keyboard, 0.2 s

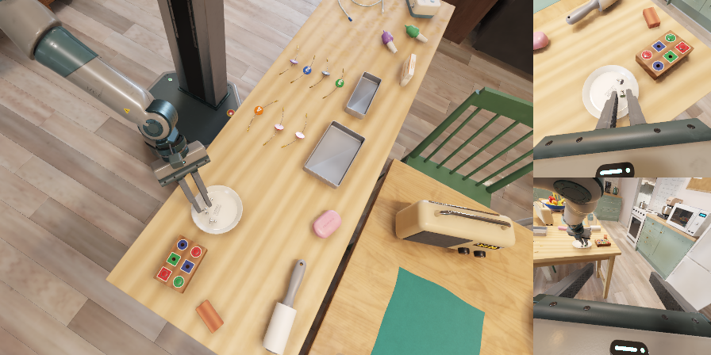R -579 527 513, 46 39 -80, -85 -7 -52, 128. L -99 766 239, 32 82 -47, -83 0 -56, 20. Camera 802, 9 92 39, 100 -10 0

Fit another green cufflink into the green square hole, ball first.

L> d2 f6 s3
